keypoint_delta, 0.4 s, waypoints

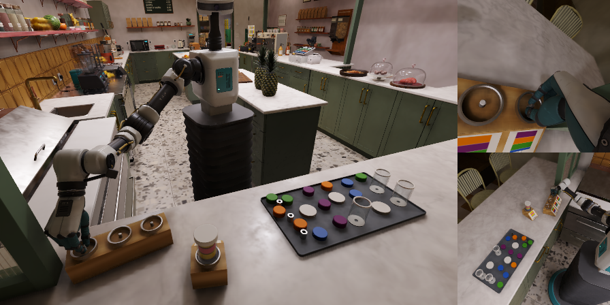R -396 500 411, 0 100 0, 5 0 -100, 0, tips 16 37 124, 17 56 126, 7 45 62, -10 43 56, -22 41 51. Base. Camera 580, -1 48 88, 100 2 0

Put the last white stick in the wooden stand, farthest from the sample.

R500500500499500508500500492t500493500i499507500m500499502r500499501l500500501 B500500500
